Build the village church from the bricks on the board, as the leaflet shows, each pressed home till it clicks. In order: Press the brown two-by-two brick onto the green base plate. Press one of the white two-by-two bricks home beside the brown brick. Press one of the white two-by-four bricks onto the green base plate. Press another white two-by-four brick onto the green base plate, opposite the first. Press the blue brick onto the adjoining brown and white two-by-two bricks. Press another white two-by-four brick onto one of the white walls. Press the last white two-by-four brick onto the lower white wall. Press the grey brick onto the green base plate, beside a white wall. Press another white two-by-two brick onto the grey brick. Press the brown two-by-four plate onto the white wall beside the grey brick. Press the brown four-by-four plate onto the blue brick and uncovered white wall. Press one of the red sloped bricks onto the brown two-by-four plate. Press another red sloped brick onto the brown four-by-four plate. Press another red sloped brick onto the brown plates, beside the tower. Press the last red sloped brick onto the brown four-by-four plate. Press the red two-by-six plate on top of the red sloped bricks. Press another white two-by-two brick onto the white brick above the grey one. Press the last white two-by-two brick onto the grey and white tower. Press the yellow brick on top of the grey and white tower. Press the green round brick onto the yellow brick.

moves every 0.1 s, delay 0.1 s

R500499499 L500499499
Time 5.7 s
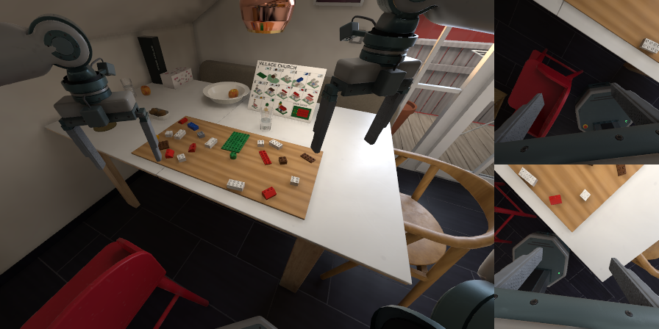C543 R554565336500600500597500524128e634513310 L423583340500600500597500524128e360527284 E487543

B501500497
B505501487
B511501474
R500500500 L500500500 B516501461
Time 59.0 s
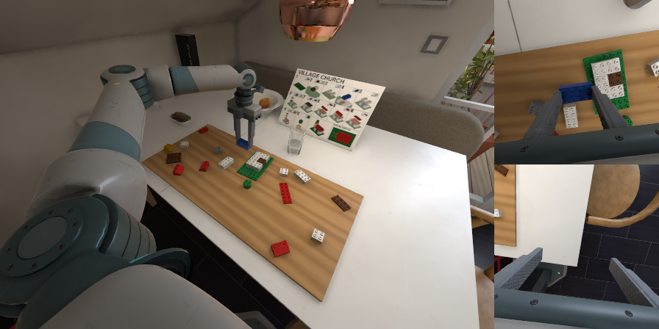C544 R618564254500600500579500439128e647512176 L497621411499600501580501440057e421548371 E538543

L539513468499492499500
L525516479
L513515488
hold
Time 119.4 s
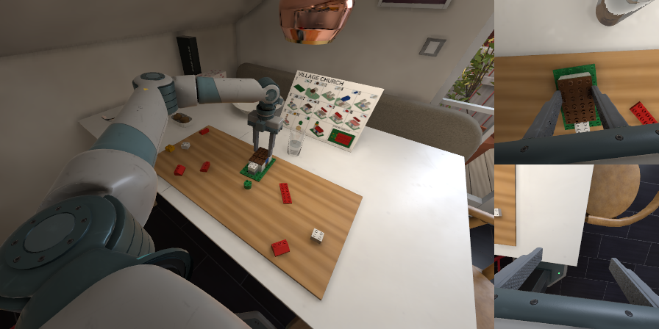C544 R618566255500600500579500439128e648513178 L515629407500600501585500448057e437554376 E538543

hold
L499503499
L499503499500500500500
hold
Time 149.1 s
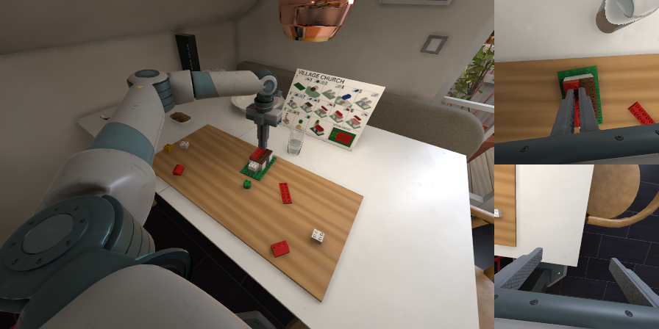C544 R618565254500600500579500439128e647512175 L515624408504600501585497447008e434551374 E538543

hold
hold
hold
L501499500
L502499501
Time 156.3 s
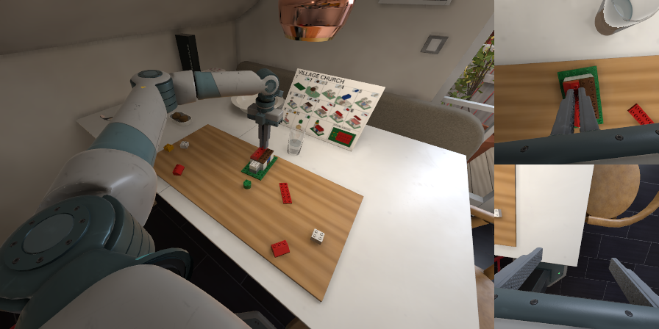C544 R618564254500600500579500439128e647512175 L516624409503600500584497447008e436552375 E538543

L499517499
L499518499
L499517499
L499511499
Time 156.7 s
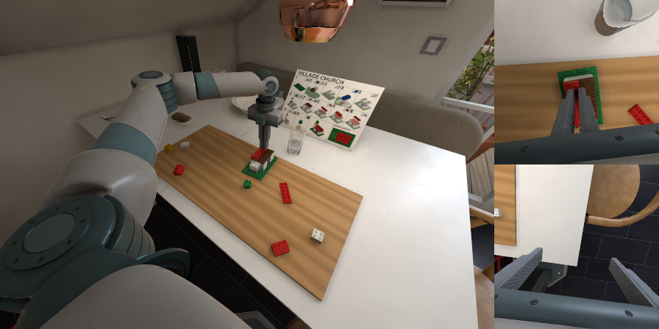C544 R618565254500600500579500439128e647513177 L517625410504600501585498447008e436553376 E538543

L499505499
L499503499
hold
hold
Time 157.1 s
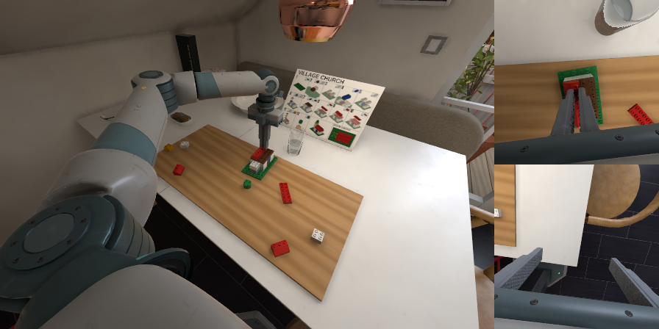C544 R618565254500600500579500439128e647512176 L516624409503600501585498447008e436552375 E538543

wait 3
L499500499
L499498499
L499495499
L499492499
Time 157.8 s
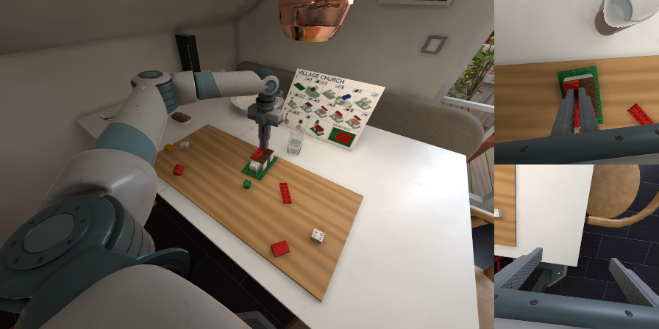C544 R618565254500600500579500439128e647512176 L516624409503600501585498447008e436552375 E538543

hold
hold
hold
hold
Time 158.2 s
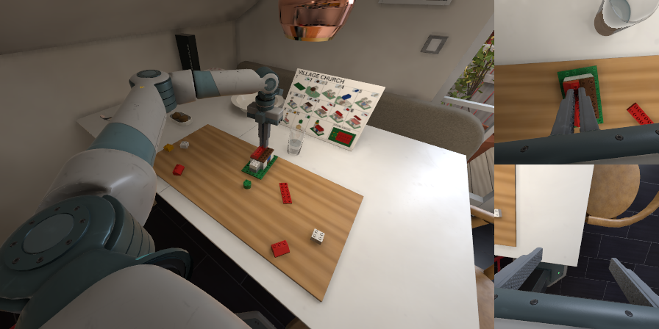C544 R618564254500600500579500439128e647512175 L516623409504600501585497447008e435552374 E538543

L500500500
L501502500
hold
L501502500
L500502499
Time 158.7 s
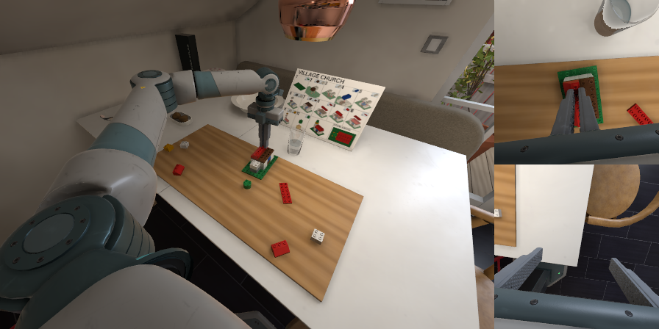C544 R618564254500600500579500439128e647512175 L516624409504600501585497447008e436552375 E538543

L500502499
L500503499
L500505499
L499511499e504503501
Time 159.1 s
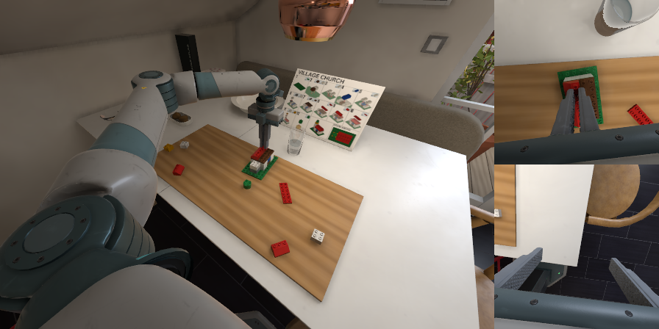C544 R618564254500600500579500439128e647512176 L517624409503600500584497447008e436553375 E538543

L499516499e503505501
L499518499
L499517499
L499511499
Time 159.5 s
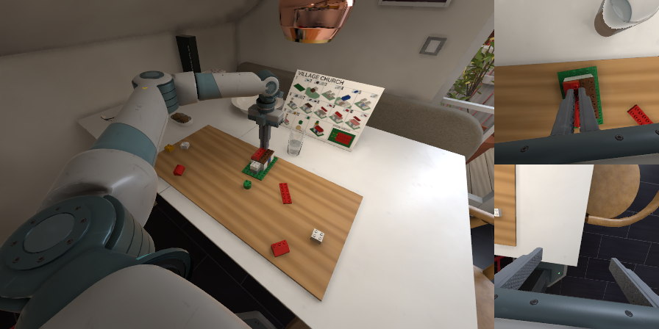C544 R618565254500600500579500439128e647513177 L517625410504600501585498447008e437553376 E538543

L499504499
L499503499
hold
hold
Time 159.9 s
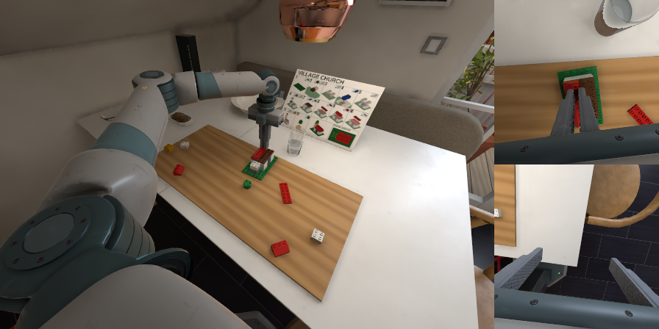C544 R618565254500600500579500439128e647513176 L517625409503600501584498447008e437552375 E538543

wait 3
L499500499
L499497499
L499495499
L499492499
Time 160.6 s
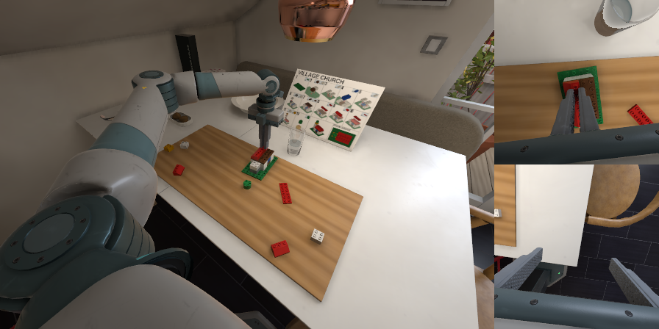C544 R618565254500600500579500439128e647512176 L517625409503600501585498447008e436552375 E538543

hold
hold
hold
hold
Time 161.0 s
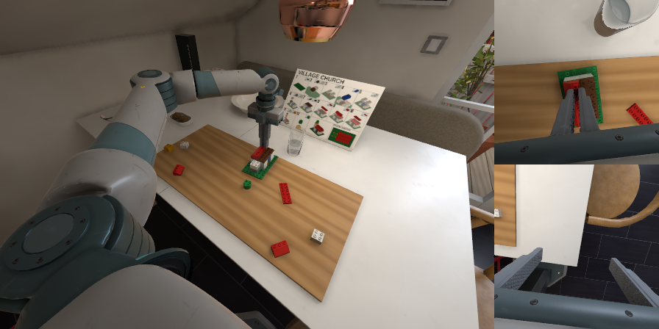C544 R618565254500600500579500439128e647512175 L516623409504600501584497447008e436552375 E538543

L500500500
L501501500
L501502500
L501502500
L500502499
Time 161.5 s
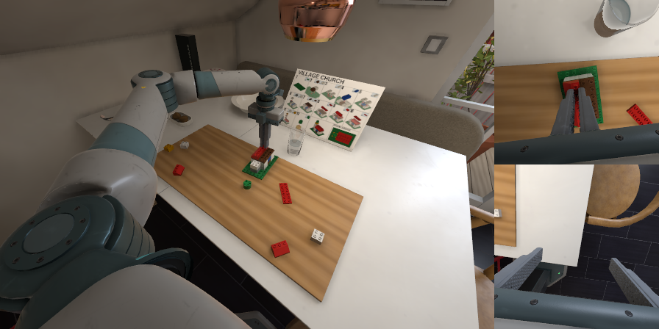C544 R618565254500600500579500439128e647512175 L517624409504600501585497447008e436552375 E538543

L500502499
L499503499
L499505499
L499511499
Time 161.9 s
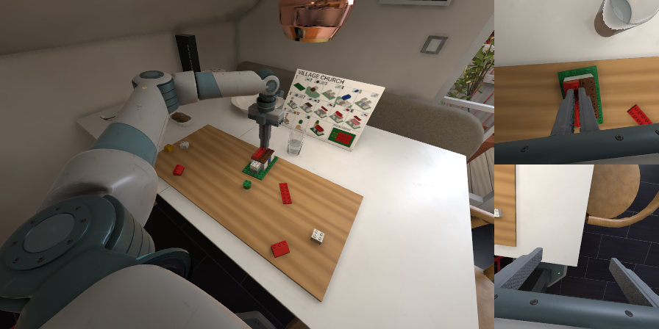C544 R618565254500600500579500439128e647512176 L517625409503600500584497447008e437553375 E538543

L499516499
L499518500
L499517500
L499511500
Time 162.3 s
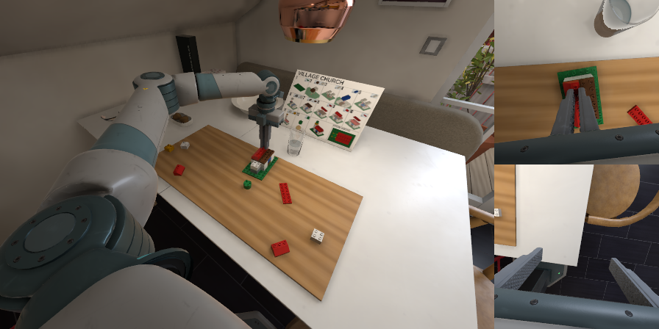C544 R618565254500600500579500439128e647513177 L517625410504600501584497447008e437553376 E538543

L499504500
L499503500
hold
hold
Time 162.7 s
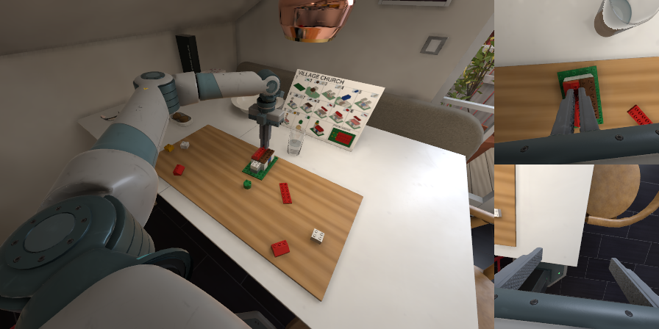C544 R618565254500600500579500439128e647513176 L517625410503600500584498447008e437553375 E538543

hold
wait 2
L499500499
L499497499
L499495499e501494500
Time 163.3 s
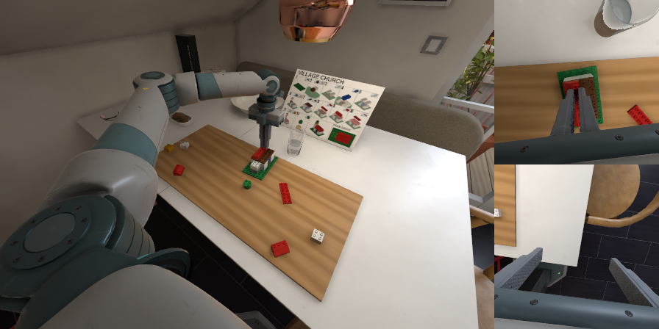C544 R618565254500600500579500439128e647512176 L517625410503600500584498447008e437553375 E538543

L499492499e501493500
Le501494500
hold
hold
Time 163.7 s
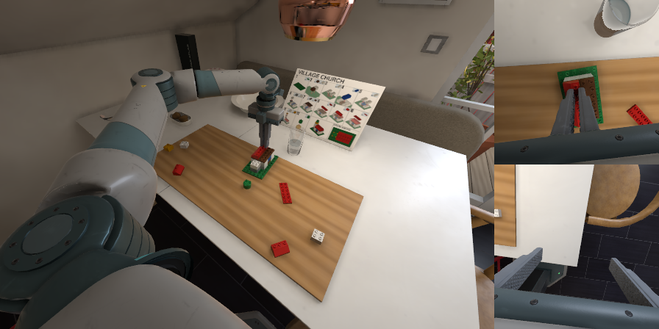C544 R618564254500600500579500439128e647512175 L517623409504600501584497447008e436551375 E538543

hold
hold
hold
L498498498
L497498496499500501500
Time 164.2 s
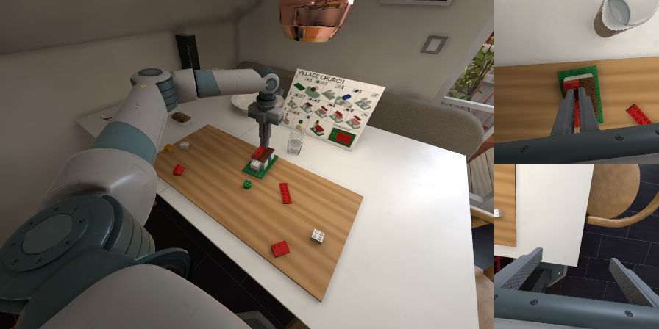C544 R618565254500600500579500439128e647512175 L517623409504600501585497447008e436551375 E538543

L494499492
L492499490
L491501490499500501500
L493503492
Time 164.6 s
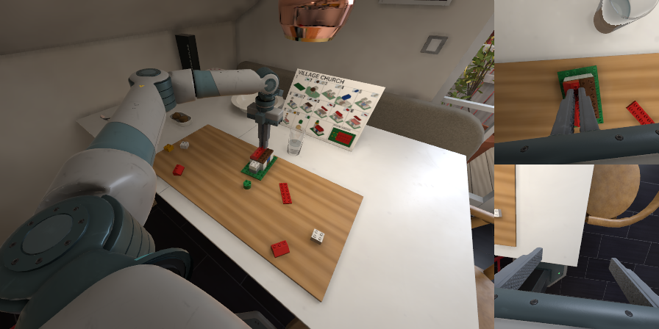C544 R618565254500600500579500439128e647512175 L515623407503600500584498447008e434551374 E538543

L495504494499500501500
L498504496
L499502498
hold
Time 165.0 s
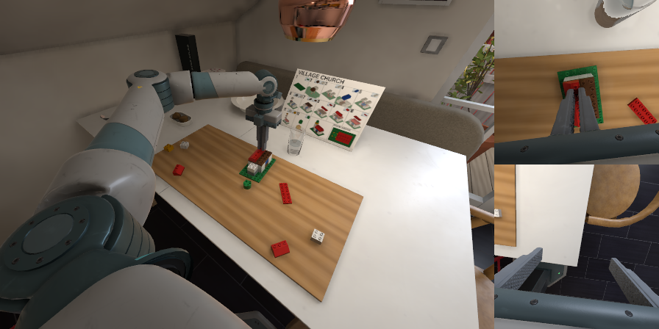C544 R618565254500600500579500439128e647512175 L514625406502600499585498447008e434552374 E538543

hold
hold
L499500499500500500510
L499500499500500500508
hold
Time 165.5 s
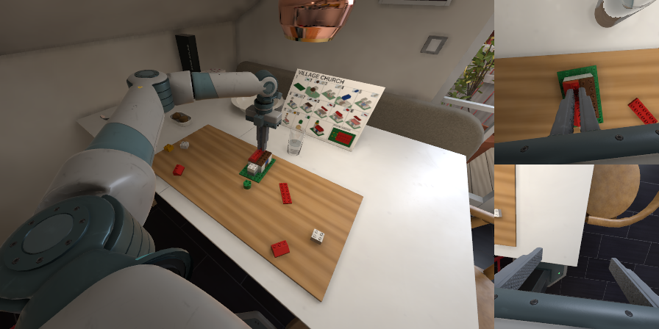C544 R618565254500600500579500439128e647512176 L514625406502600500585498447017e434552374 E538543

hold
L500498499
L500493499
L500486497500502500500
L501475488500507500500
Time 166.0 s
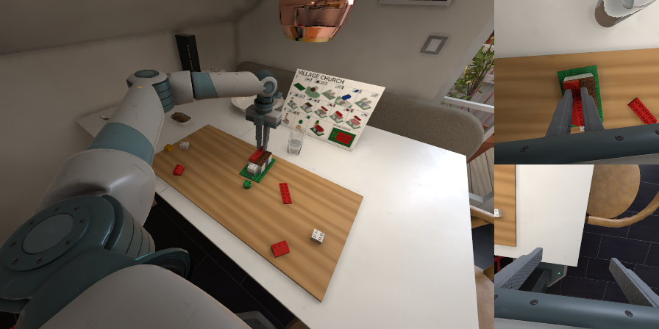C544 R618565254500600500579500439128e647512175 L514624406502600499585498447016e434552374 E538543

L501468476500515500500
L503471461500525500500
L503480449500533500505
L504490442500537500500e497495499
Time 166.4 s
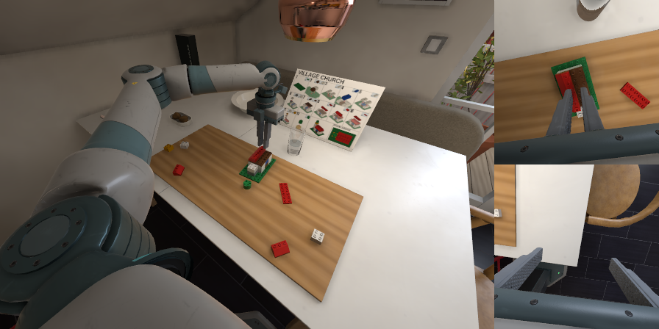C544 R618565254500600500579500439128e647512176 L515615396502600499571498429021e432548374 E538543

L504496439500539500508e498496499
L504499438500540501500
L504501437499540501509
L504501438499540501500
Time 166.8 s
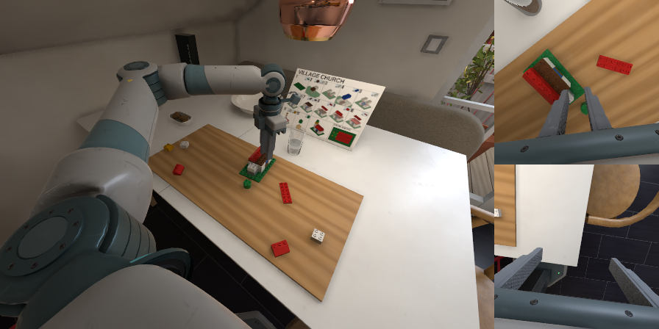C544 R618564254500600500579500439128e647512176 L517614377501600500535499406038e431546373 E538543

L504503438499540500507
L504505438500540500500
L505506438500540500506
L505508438500540500500e525500504
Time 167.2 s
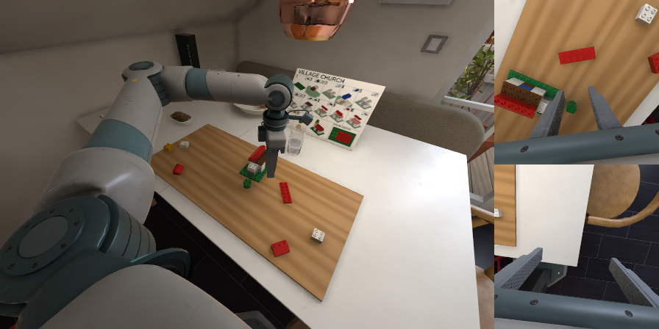C544 R618564254500600500579500439128e647512176 L518615360500600500497500400051e434547374 E538543

L505509438499540500505
L504511438499540500500
L504512438499540500500
L504514438500540500500
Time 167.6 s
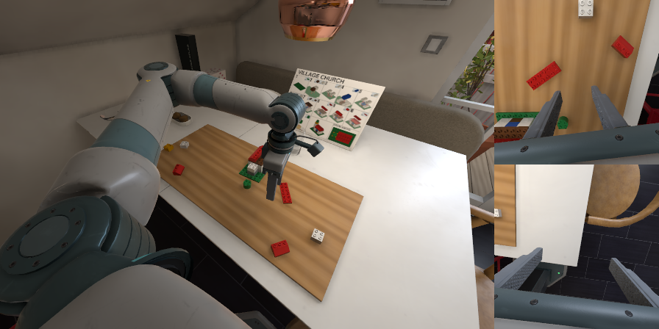C544 R618564254500600500579500439128e647512176 L521619339500600500451500413056e445548376 E538543

L504514438500540500503
L504516438500540500500
L504518439499539500500
L504523446499535500500
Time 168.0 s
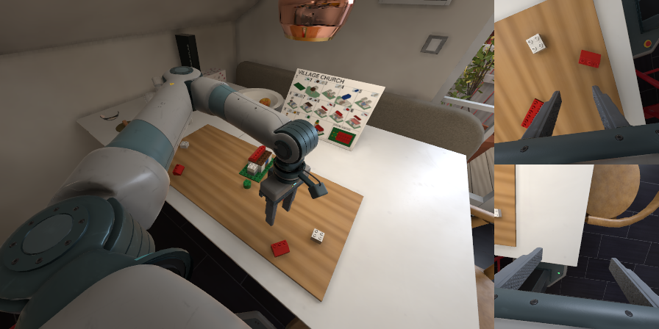C544 R618564254500600500579500439128e647512176 L522624320500600501418500442059e461551376 E538543

L504527455499529500500
L502526470499520500500
L500521483
L498513493
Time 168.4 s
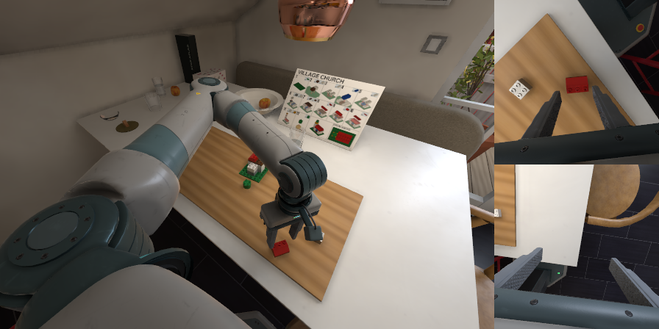C544 R618564254500600500579500439128e647512176 L524631309499600500407499464059e472557375 E538543

hold
hold
hold
hold
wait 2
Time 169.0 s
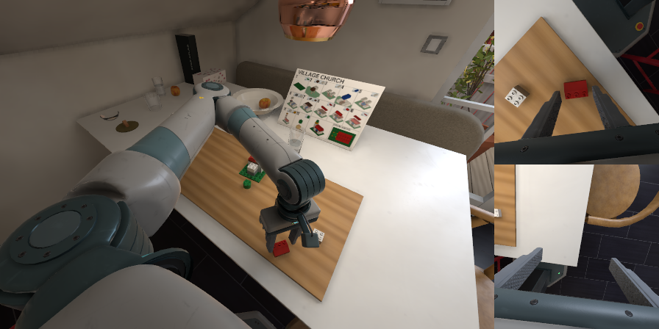C544 R618564254500600500579500439128e647512176 L523634308499600500406499466059e473560375 E538543

hold
L499500500
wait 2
L500503499
L500506499
L500512498500501499500
L500516498
L500516498
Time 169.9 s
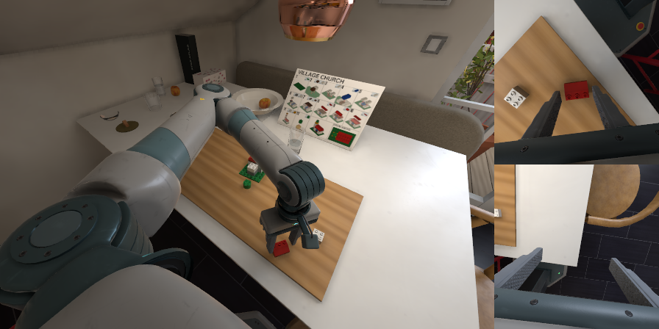C544 R618564254500600500579500439128e647512176 L524636308500600500406500467059e473562375 E538543

L500512499
L499507500
hold
L499501500
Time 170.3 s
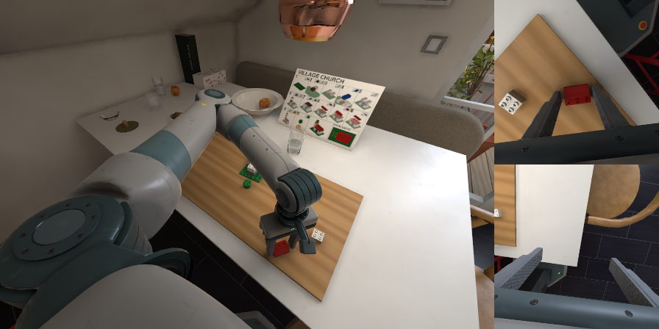C544 R618564254500600500579500439128e647512176 L524640307500600500406500467059e473565375 E538543

L499500500501500500460
L499500499500500500460
L499499499500500500460
L499499499500500500490
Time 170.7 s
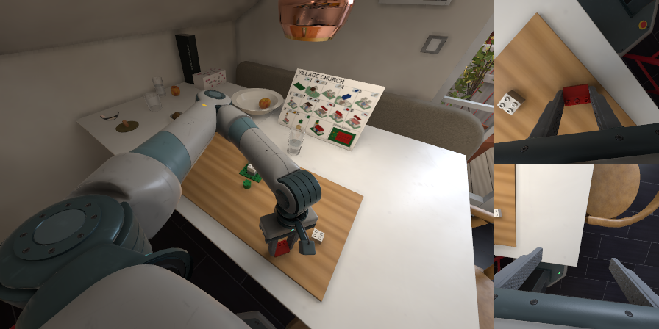C544 R618564254500600500579500439128e647512176 L524640307500600500406500467046e473565375 E538543

L499498500500500500490
L499494500500500500490e501492500
L499487501
L499474506500499500500
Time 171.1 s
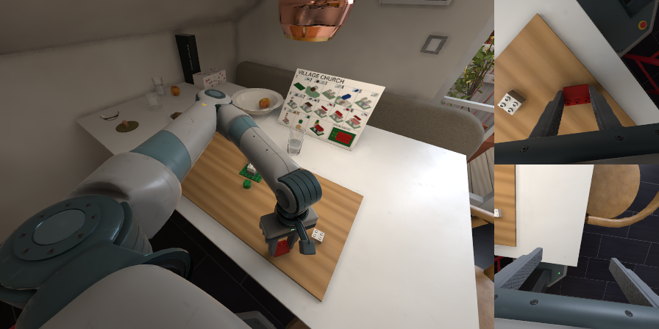C544 R618565254500600500579500439128e647512176 L524639307500600500406500467046e473563375 E538543

L498464513500497500500
L496459529500493500500
L494460543500490500500
L492465556500486500500
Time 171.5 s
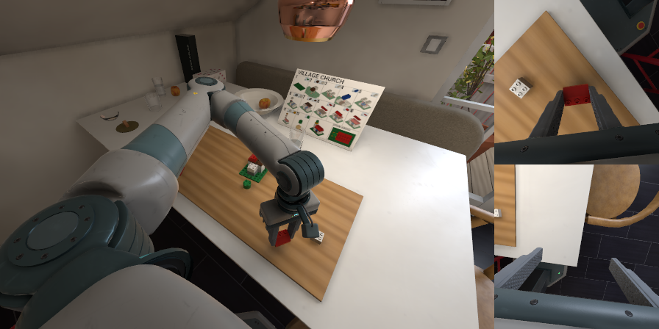C544 R618565254500600500579500439128e647512176 L523628315500600500408500462046e465554376 E538543

L491469563500485500500
L491473567500484500500
L491476569501484500500
L491479570501484500500
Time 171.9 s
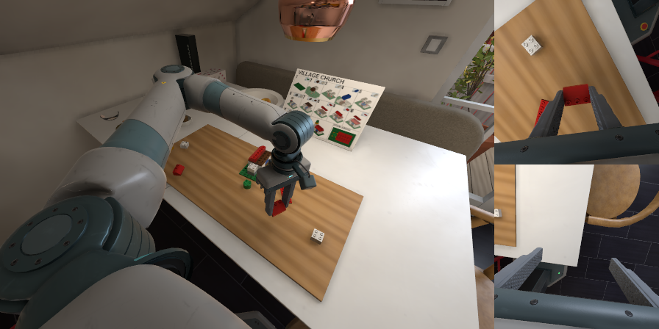C544 R618565254500600500579500439128e647512176 L521619335500600499415499447046e447549376 E538543

L490482571501483500500
L490485571501483500500e465495495
L490488572501483500500e473495495
L491492572501483500500e480498496
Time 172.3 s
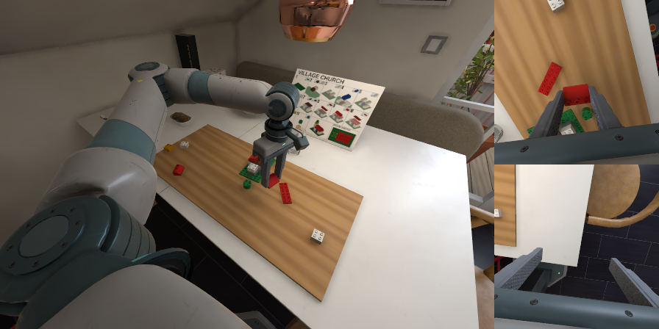C544 R618565254500600500579500439128e647513176 L518614357500600499426499433046e435547374 E538543

L491495573501483500500e486501497
L491498572501483500500e491501498
L491501570501484500500
L492510560502486500500
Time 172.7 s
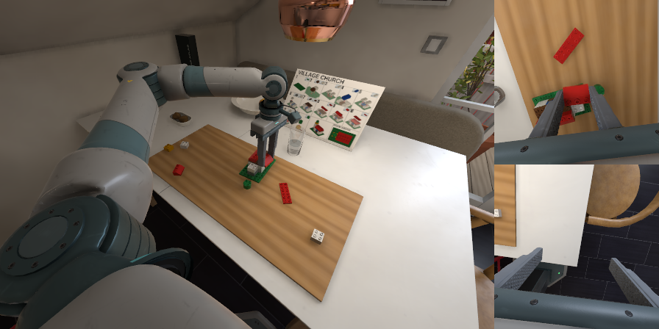C544 R618565254500600500579500439128e647512176 L515613377500600499438499422046e431547373 E538543

L494518548502489500500
L496521530502493500500
L498519515501496500500
L499512506
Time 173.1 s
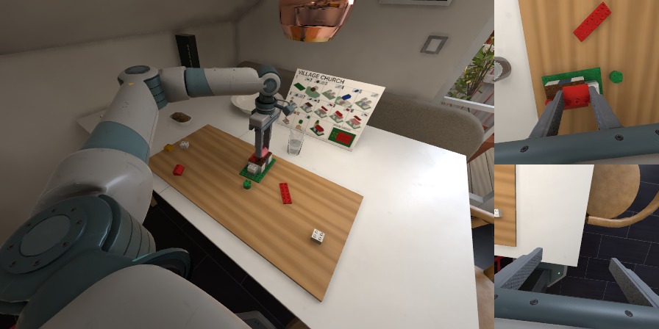C544 R618565254500600500579500439128e647512175 L513619392500600500448500415046e430550373 E538543

hold
hold
hold
hold
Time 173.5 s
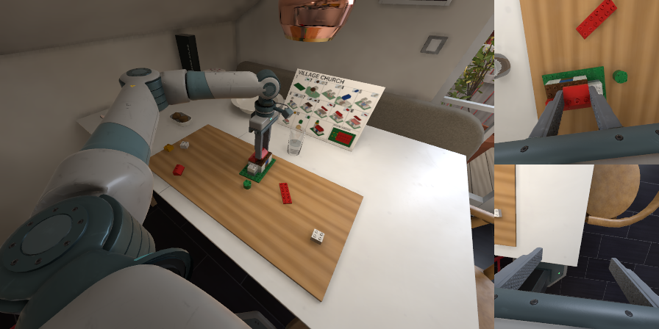C544 R618565254500600500579500439128e647512175 L513621393500600500448500414046e430551373 E538543

hold
hold
L500499498
L500498498
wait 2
L500499499
hold
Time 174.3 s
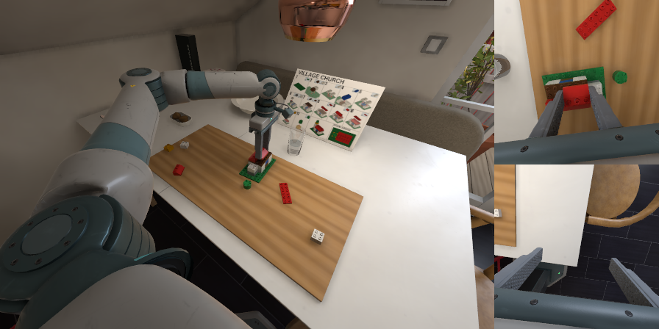C544 R618565254500600500579500439128e647512176 L513620392500600500448500414046e430550373 E538543

hold
L500503498
L499507498
L499512498
L498514499
L498513500
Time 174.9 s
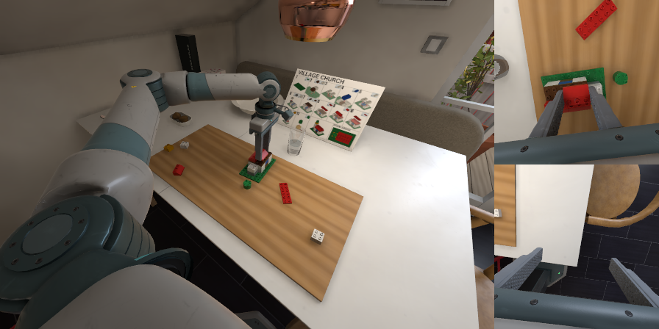C544 R618565254500600500579500439128e647512176 L513623392500600500448500414046e430552373 E538543

L498510500
L499506500
L499503499
L500502499
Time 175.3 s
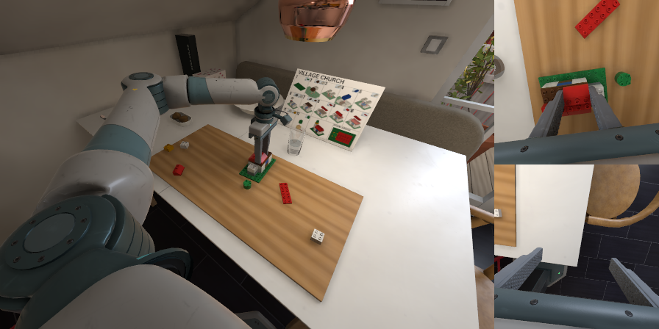C544 R618565254500600500579500439128e647512175 L513626392500600500448500414046e430553373 E538543

L500502499
L500503499
L500504499
L500508499
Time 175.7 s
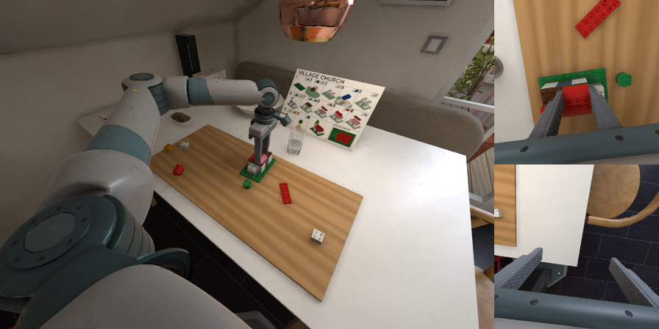C544 R618565254500600500579500439128e647512176 L513627392500600500448500414046e430554373 E538543

L499512499
L499513499
L499510499
L499505499
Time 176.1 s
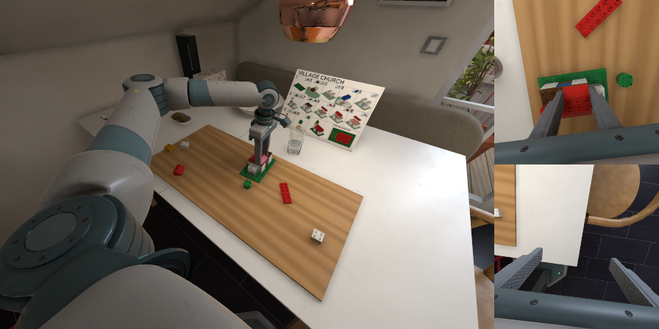C544 R618565254500600500579500439128e647513176 L513628393500600500448500414046e431554374 E538543

L499501499
L499500499
hold
hold
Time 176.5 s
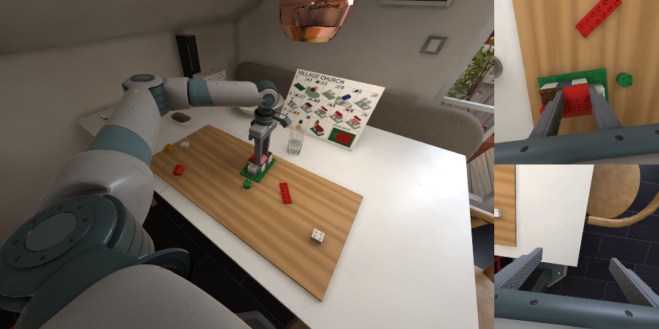C544 R618565254500600500579500439128e647512176 L513628392500600500448500414046e430554374 E538543

hold
hold
L500500499500500500510
hold
hold
